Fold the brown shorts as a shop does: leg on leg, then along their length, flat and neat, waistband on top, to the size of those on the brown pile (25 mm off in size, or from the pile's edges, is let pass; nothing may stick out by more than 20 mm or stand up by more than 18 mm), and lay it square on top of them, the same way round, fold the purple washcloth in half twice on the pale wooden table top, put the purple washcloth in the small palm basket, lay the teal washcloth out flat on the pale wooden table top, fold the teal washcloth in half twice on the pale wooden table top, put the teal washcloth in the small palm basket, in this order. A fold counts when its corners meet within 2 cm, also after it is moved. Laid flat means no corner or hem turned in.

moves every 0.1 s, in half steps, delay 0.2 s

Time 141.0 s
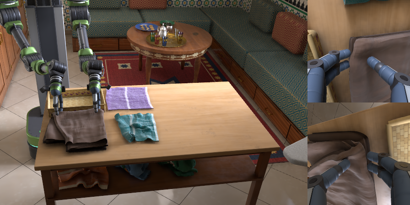C531 R383743615507593464493537593031t500476645i512523647m488523646e323721716 L432743625508593463507463408030t500524646i512477646m488477646e401730738

R496480512 L496480512
R497476508498500499500 L497476508500502500500
R497472505498502499500 L498470503498502499500
R497464500 L499462502
R499458502498502499500 L497456500498502499500
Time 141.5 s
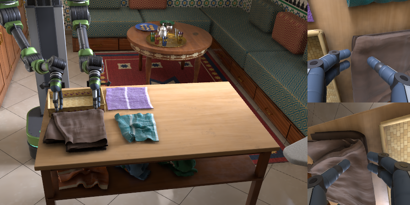C531 R382739618507593463493537592031t500476645i512523647m488523646e323722717 L431739628507593463507463407030t500524646i512477646m488477646e401730739

R499454502497502498500 L496454502498502499500
R498452503497502498500 L498454503497504498500
R496454502497504498500 L498454503
R496458502 L499458502
R499464502 L497464500498502499500
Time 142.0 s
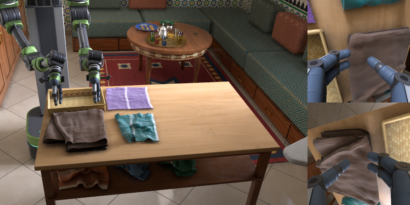C531 R382729618508592461495539592031t500476645i512523647m488523646e325720716 L431729628508592461505461408030t500524646i512477646m488477646e402728737

R499472502 L497474500
hold
R499494502498500499500
hold
hold
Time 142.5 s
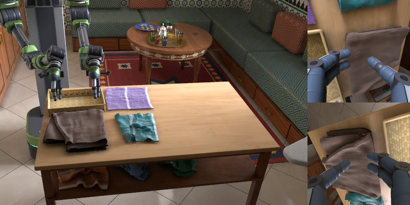C531 R382723618508592461496540592031t500476645i512523647m488523646e326717715 L431723628508591460503460408030t500524646i512477646m488477646e402725735

hold
R496498502
hold
L499498502
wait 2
R499496502 L499494502
R499484502e501482498 L497484500e501484498
R499468502e501466498 L497468500e501468498
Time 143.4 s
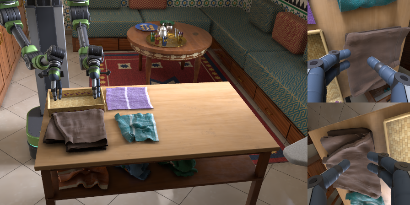C531 R382723618508591460497540591031t500476645i512523647m488523646e326717715 L431723628508591460503460408030t500524646i512477646m488477646e402725735

R498450503e502450497 L497452500e501454498
R496440502e502442497 L498440503e502446497
R496438502e502440497 L498438503e502444497
R497442500e502442497 L499440502e502444497
R499448502e502446497 L499448502e501448498
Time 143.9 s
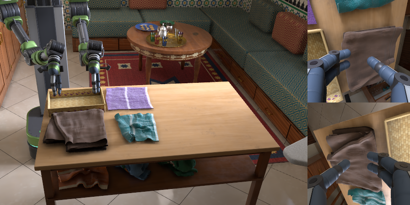C531 R382714618508591460497540591031t500476645i512523647m488523646e326710715 L431714627508591460503460408030t500524646i512477646m488477646e403718735

R499452502e501448498 L499452502e501450498
R498450503e501448498 L497452500e500450500
R496448502e501446498 L496448502e501448498
R496448502e501446498 L496448502e500448500
R497454500e501448498 L498454503e500450500
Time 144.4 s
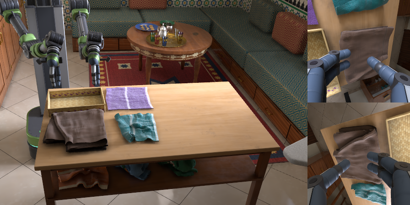C531 R382704618508591460497540591031t500476645i512523647m488523646e326699715 L431704627508591460503460408030t500524646i512477646m488477646e403707735

R499466502e500454500 L499466502e500458503
L499480502
hold
hold
hold
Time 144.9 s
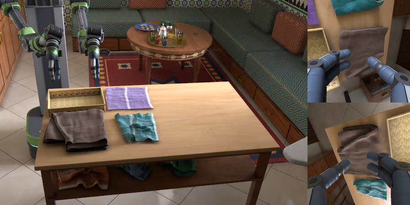C531 R382695618508591460497540591031t500476645i512523647m488523646e326689715 L431695628508591460503460408030t500524646i512477646m488477646e403697735

hold
hold
R496496502 B502501500
B508503499
B516505499
B524508499
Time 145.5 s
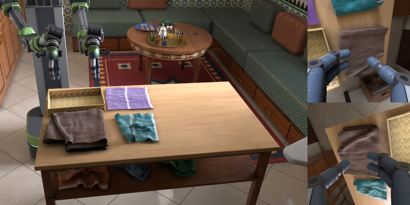C531 R382695618508591460497540591031t500476645i512523647m488523646e326689715 L431695627508591460503460408030t500524646i512477646m488477646e403697735

B532511498
B538514497
B543515497
B546516497
B548516497
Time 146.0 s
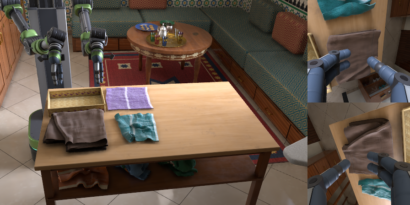C531 R390695605508591460497540591031t500476645i512523647m488523646e334689702 L439695614508591460503460408030t500524646i512477646m488477646e411697722

B548517497
B547517497
B545517497
B541517499
R518508498500500503500 B536517500
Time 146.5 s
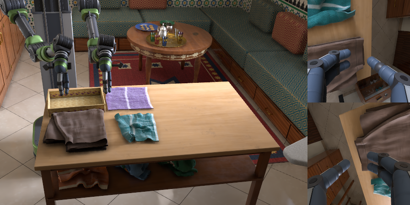C531 R401695584507591460498540591031t500476645i512523647m488523646e348689680 L450695592507591460501460408030t500524646i512477646m488477646e425697698

B530514500
B523509497
B515504496
hold
L500490517497500500500
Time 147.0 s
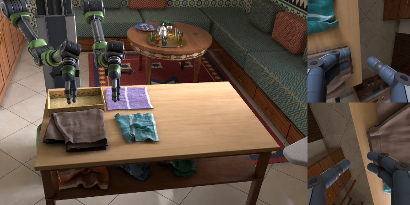C531 R414695565507592460499540592031t500476645i512523647m488523646e362687664 L463695573507592461501460408030t500524646i512477646m488477646e439697683

hold
R507498505
hold
hold
hold
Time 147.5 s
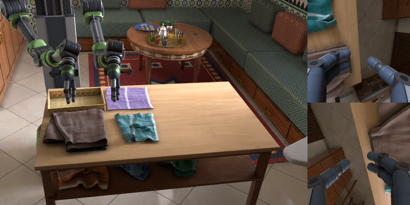C531 R413694565507591459499541591031t500476645i512523647m488523646e362687663 L462694573507591459501459409030t500524646i512477646m488477646e439698682

hold
hold
hold
hold
hold
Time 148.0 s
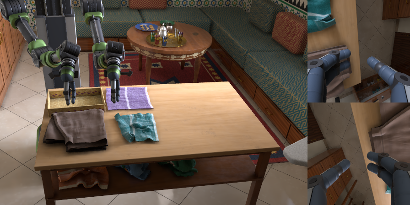C531 R413695564507591460499540592031t500476645i512523647m488523646e362687663 L462695572507591460501460409030t500524646i512477646m488477646e439697682

R501520496497498500500t500503500i500497500m500497500 L492520497497502500500t500496500i500503500m500503500
R497540493494498501500t500505500i500495500m500496500 L480540493494502501500t500495500i500504500m500504500
R495560489493496503500t500505500m500496500 L468562490493504503500t500495500i500504500m500504500
R494570484492496501500t500505500i500495500m500496500 L463572486493504503500t500495500i500504500m500504500
R494580484492494501500t500505500i500495500m500496500 L463580484490506503500t500495500i500504500m500504500
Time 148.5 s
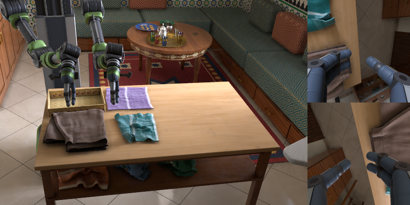C531 R413696563507591459499541591028t500477645i512522647m488522646e361689664 L461696571506591459500459409027t500523646i512478646m488478646e438699683

R494586484489494502500t500505500i500495500m500496500 L463586484490506503500t500495500i500504500m500504500
R494586484489494502500t500505500i500495500m500496500 L466588486489506505500t500495500i500504500m500504500
R495586487489494502500t500505500i500495500m500496500 L469586488488506504500t500495500i500504500m500504500
R497580490489494502500t500505500i500495500m500496500 L475582490488506504500t500495500i500504500m500504500
R500576493489494502500t500505500i500495500m500496500 L480576493488506504500t500495500i500505500m500504500
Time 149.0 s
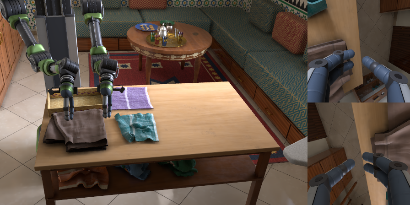C531 R411713560507588453494547588014t500484645i512515647m488516646e357697667 L453713567503588453498453412014t500515646i512484646m488484646e433707688

R499568494489494502500t500505500i500495500m500496500 L486566495489506505500t500495500i500505500m500504500
R501560496489494502500t500505500i500495500m500496500 L492560497490506503500t500495500i500505500m500505500
R501550498492496501500t500504500i500495500m500496500 L496550499493506503500i500505500m500505500
R503540500493496503500m500495500 L499540502493504503500i500505500m500505500
R502532501m500495500 L502530501i500501500m500501500
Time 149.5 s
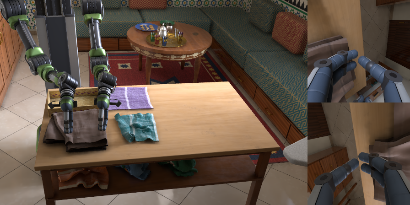C531 R410731557508584446489555583000t500492646i512508647m488510646e353703670 L447731565497584445495445417000t500507646i512491647m488490646e431712693

R502526501t500504498i500497498m500498499 L503526502t500496498i500503499m500502499
R503526500t500507497i500494497m500496498 L503528502t500491496i500506497m500505497
R503530500t500510495i500492496m500494497 L503530502t500487494i500509496m500509496
R503534500t500506497i500495498m500497498 L502534501t500491496i500507497m500507498
R504538501t500502500i500498500m500499500 L502538501t500499499i500501499m500501500
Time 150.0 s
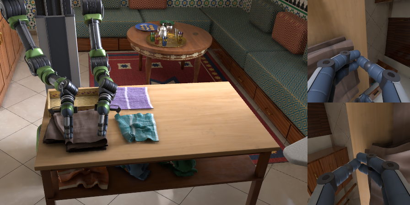C531 R409738557509582444487557581000t500495645i512504646m488505646e352705671 L446738565496582443494443418000t500504645i512495646m488494646e431714695

R504536501t500501500m500501500 L502536501t500501500i500501500
R504534501i500497499m500499500 L503534502t500494497i500504498m500504498
R503530500t500505498i500495498m500498499 L503530502t500489495i500508497m500508497
R503526500t500509495i500492496m500494497 L504526501t500488494i500509496m500508496
Rt500512493i500490495m500492496
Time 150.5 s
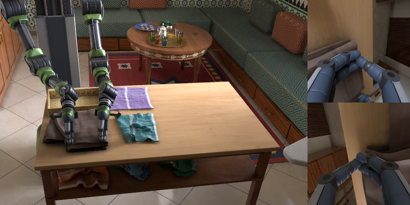C531 R410745557509582444487557581000t500496645i512504647m488506646e352705671 L446745565496582443494443418000t500503645i512495646m488495646e431714695

Lt500490495
Rt500510495
hold
hold
Rt500510495
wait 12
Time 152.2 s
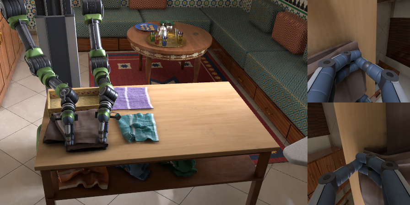C531 R409748557509582444487557581000t500498644i512503646m488504645e352704670 L447748565496582443494443418000t500501644i512496646m488496645e431714695

hold
hold
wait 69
R504494501 L502494501
R503482502 L503482502500498500500
R501472506 L503472502
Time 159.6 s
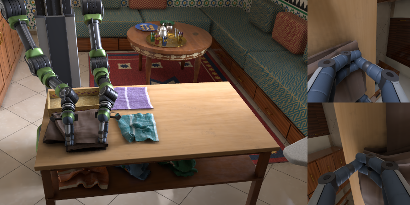C531 R409748557509582444487557581000t500498644i512503646m488504645e352704670 L447748565496582443494443418000t500501644i512496646m488496645e431714695

R499464509498500499500 L505466503500496500500
R494464515 L508466503
R491466520 L509468504500496500500
R489472526 L511474505500496500500
R487478530 L513482506
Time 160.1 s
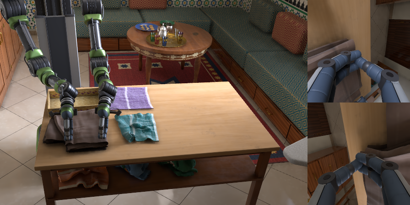C531 R409742558509582443487558581000t500498644i512503646m488504645e351707672 L447742565497582443496443418000t500501644i512496646m488495645e430714696

R485486531t500507497i500493497m500495498 L513488506500496500500t500497499i500503499m500503499
R488490528t500501500i500498499m500500501 L513494506t500501500i500501500m500500501
R493496520t500499500i500499500m500501501 Lt500502500i500499500m500499500
Ri500499500 L505500503
Lt500500499i500501499
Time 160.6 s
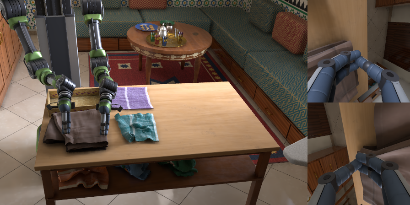C531 R405736565509582443487558581000t500497645i512504646m488505646e347713678 L449737566499582443498443418000t500503645i512495646m488494646e431715696

Lm500501500
Lt500499500
Rm500499499 Li500501500
Lt500498500
R503502500 L504504501
R506504499 L507506500
R507506497
hold
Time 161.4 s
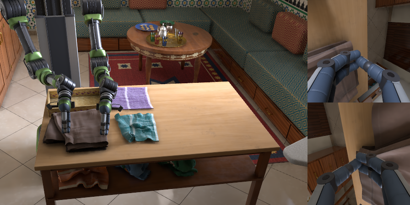C531 R405736565509582443487558581000t500496644i512504647m488505646e347714678 L449737566499582443498443418000t500503644i512495646m488494646e431715696

hold
hold
R507502493500498500500 L502504501
R513506482500496500500 L503508500
R517514473500494500500 L502516497
R518526471500492500500 L502524497
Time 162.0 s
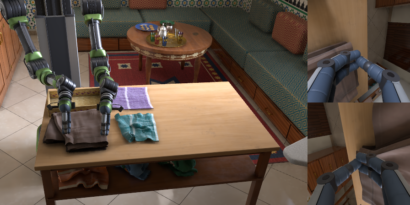C531 R405737565509582443487558581000t500496644i512504647m488505646e347713678 L450738566499582443498443418000t500503644i512495646m488494646e431715696

R516538474500490500500 L502534497
R514548480500490500500 L503544500
R508554489500490500500 L503550500
R507550493500492500500 L503546502
R504536498t500504498i500497498m500498499 L503532502t500496499i500503499m500503499
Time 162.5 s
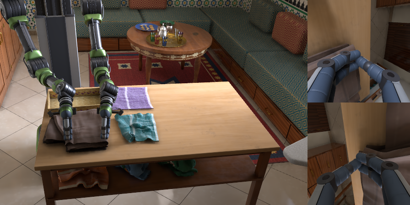C531 R408742559512582444483557580000t500496644i512504647m488505646e349709673 L450742565499582443498443418000t500503644i512495646m488494646e431714696

Rt500509496i500493497m500494498 Lt500491496i500507497m500506497
Rt500512495i500491496m500492497 Lt500488494i500509496m500508496
R504504501i500491496 L503502500
R503490502t500511495 L502488501
R501474506 L501474506
